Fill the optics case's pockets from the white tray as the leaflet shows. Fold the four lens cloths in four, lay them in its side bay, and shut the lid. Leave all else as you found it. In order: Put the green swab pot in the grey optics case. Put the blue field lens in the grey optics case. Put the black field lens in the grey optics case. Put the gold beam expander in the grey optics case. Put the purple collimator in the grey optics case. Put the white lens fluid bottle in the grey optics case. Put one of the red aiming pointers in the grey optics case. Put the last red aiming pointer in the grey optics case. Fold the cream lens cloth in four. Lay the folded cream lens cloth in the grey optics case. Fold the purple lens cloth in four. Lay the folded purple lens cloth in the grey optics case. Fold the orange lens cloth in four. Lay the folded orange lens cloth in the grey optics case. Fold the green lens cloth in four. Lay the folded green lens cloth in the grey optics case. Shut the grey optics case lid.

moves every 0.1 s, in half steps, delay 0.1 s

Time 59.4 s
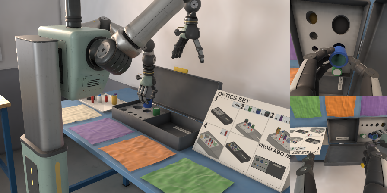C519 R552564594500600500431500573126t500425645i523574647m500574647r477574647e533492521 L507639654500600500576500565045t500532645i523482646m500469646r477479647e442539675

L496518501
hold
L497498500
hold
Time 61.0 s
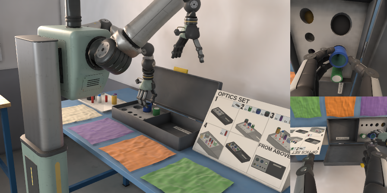C519 R552564594500600500431500573126t500425645i523574647m500574647r477574647e533492521 L507643654500600500576500565045t500532645i523482646m500469646r477479647e442541675

L497506500
L497508500
L497508500
L497508500
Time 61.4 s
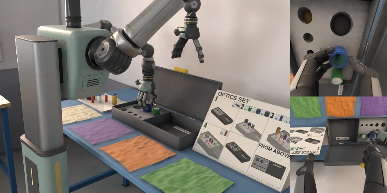C519 R552564594500600500431500573126t500425645i523574647m500574647r477574647e533492521 L507645654500600500576500565045t500532645i523482646m500469646r477479647e443542675

L497510500
L497510500
L497508500
hold
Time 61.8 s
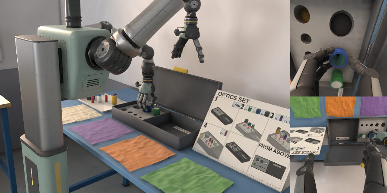C519 R552564594500600500431500573126t500425645i523574647m500574647r477574647e533492521 L507648654500600500576500565045t500532645i523482646m500470646r477479647e443544675

hold
Lt500489497i500505498m500505499r500508497
Lt500496499i500502499m500502499r500503499
Lt500501500i500499500m500499500r500499500
hold
Li500499500m500499500r500499500
Lt500501500i500499500m500499500r500499500
Lt500503500i500496500m500497500r500497500
Lt500507500i500490500m500493500r500491500
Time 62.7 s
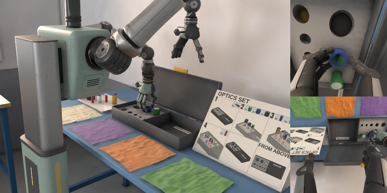C519 R552564594500600500431500573126t500425645i523574647m500574647r477574647e533492521 L507648654500600500576500565049t500534645i523480646m500468646r477477647e443544675

Lt500508500i500485500m500493500r500486499
Lt500505500i500487500m500495500
Lt500501500m500499500r500493500
Lt500499500m500501500
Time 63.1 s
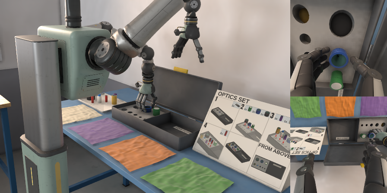C519 R552564594500600500431500573126t500425645i523574647m500574647r477574647e533492521 L507648654500600500576500565061t500540645i523467647m500462646r477466646e443544675

Lt500498500m500502500
Lt500498500
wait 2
L497486500
L497472500t500502500i500497500m500498500r500498500
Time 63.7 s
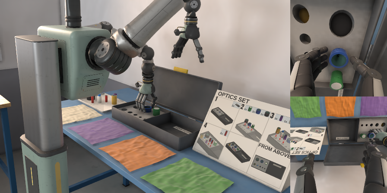C519 R552564594500600500431500573126t500425645i523574647m500574647r477574647e533492521 L507648654500600500576500565058t500539645i523464646m500463646r477463647e443544675

L499452498t500505500i500494500m500495500r500495500
L496438501t500506500i500493500m500494500r500493500
L484436512t500505500m500495500r500495500
L468452524
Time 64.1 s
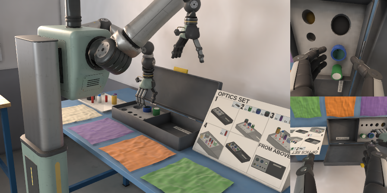C519 R552564594500600500431500573126t500425645i523574647m500574647r477574647e533492521 L506637655500600500576500565067t500543645i523458647m500459646r477458647e440536676

L448474540
L435490553e439486532
L428498561
L431498558
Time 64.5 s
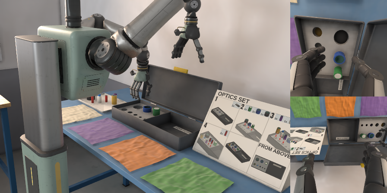C519 R552564594500600500431500573126t500425645i523574647m500574647r477574647e533492521 L495632665500600500576500565070t500545645i523457646m500457646r477457647e426533683

L430498557
L430498557
L432498555
L430500557
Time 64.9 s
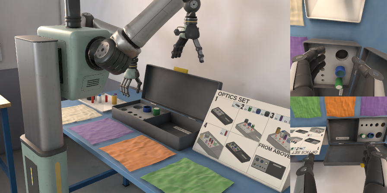C519 R551564594500600500431500573126t500425645i523574647m500574647r477574647e533492521 L480632677500600500576500565070t500545645i523457646m500457646r477457647e409533689

L430500557e436498512
L428498558e438498508
L433498557e436502506
L431498558e440506504
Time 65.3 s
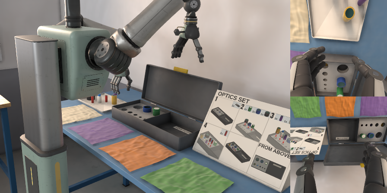C519 R551564594500600500431500573126t500425645i523574647m500574647r477574647e533492521 L465632690500600500576500565070t500545645i523457646m500457646r477457647e394533692

L430498557e443506501
L432498555
L430498557
L432498555
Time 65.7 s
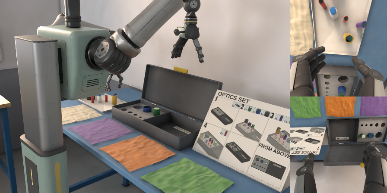C519 R551564594500600500431500573126t500425645i523574647m500574647r477574647e533492521 L450632703500600499576500565070t500545645i523457646m500457646r477457647e380535691

L433498557
L432498555501500502500
L433498554e464502493
L432498555
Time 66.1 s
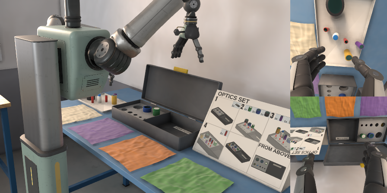C519 R551564594500600500431500573126t500425645i523574647m500574647r477574647e533492521 L435632716500600499576500565070t500545645i523457646m500457646r477457647e369537690

L433498554
L432498555
L435500553
L439504549
